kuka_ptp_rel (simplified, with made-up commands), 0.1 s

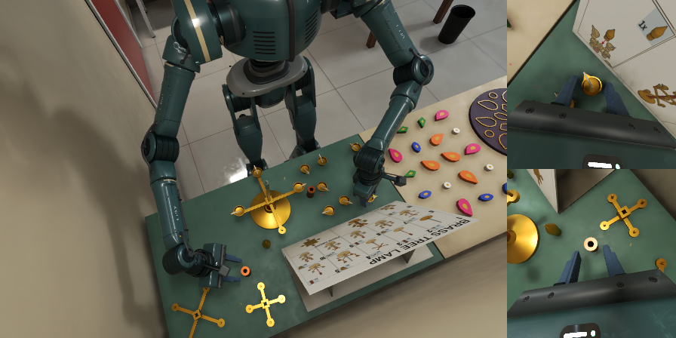R joints 38 40 -29 55 -100 74 -76, 558 -350 70, 22 50 -84, 91 -41 0, 41. L joints 49 24 -75 83 -143 81 90, 498 135 24, 23 15 -96, 52 -85 0, 50. Torso joints 452. Base. Camera 691 -263 913, -45 8 -89, 36 93 -9

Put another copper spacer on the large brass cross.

L: PTP_REL {A1 0.05, A2 -0.02, A3 0.02, A4 -0.27, A5 0.11, A6 -0.16, A7 -0.25}
L: GRIP(10.5)
